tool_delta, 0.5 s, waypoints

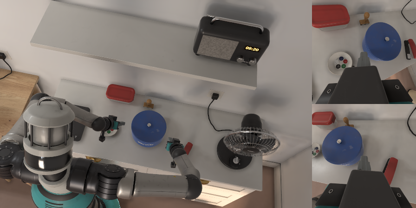R 194 1429 538, -8 77 63, 98 18 -10, 0. L -65 1423 620, 45 81 38, 86 -29 -41, 0. Camera 1566, 7 88 46, 100 -8 0

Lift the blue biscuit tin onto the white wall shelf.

R486504518500500500501 L488493519
